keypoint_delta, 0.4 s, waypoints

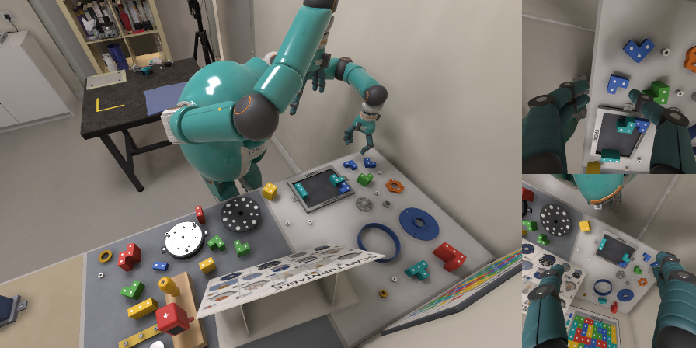R 128 386 618, 0 100 0, 61 0 80, 126, tips 0 -75 146, 12 74 147, -12 74 147. L 388 685 727, 0 100 0, 53 0 -85, 56, tips 0 37 145, 12 -36 147, -12 -36 147. Base. Camera 787, -1 76 64, 100 2 0

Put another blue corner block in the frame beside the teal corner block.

R500500500 L499523472486501487511501510t500500500i500500500m500500500 B500500500
